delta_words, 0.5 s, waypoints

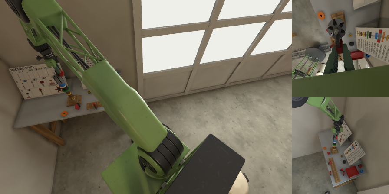R -648 701 760, 1 100 0, -24 0 97, 15. Base. Camera 1066, 0 80 60, 100 0 0

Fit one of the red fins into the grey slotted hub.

R down 25 tipaway 0 close 7 B500500500
